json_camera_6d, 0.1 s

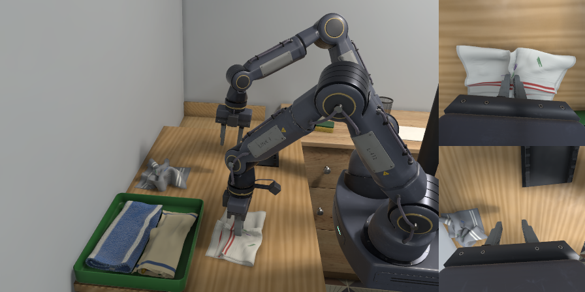R 37 -11 1312, -11 88 46, 99 15 -7, 42. L 53 227 1079, -2 89 46, -24 44 -87, 9. Base. Camera 706, 2 -89 -46
{"right": {"position": [0.037, -0.011, 1.312], "rotation": [0.135, -0.445, 0.885, 0.985, 0.155, -0.072], "gripper": 0.042}, "left": {"position": [0.053, 0.227, 1.079], "rotation": [0.971, 0.125, -0.206, -0.240, 0.440, -0.865], "gripper": 0.009}, "base": [0.000, 0.000, 0.000]}

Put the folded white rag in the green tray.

{"right": {"position": [0.036, -0.011, 1.312], "rotation": [0.135, -0.445, 0.885, 0.985, 0.155, -0.072], "gripper": 0.042}, "left": {"position": [0.054, 0.227, 1.079], "rotation": [0.971, 0.124, -0.206, -0.240, 0.439, -0.866], "gripper": 0.005}, "base": [0.000, 0.000, 0.000]}
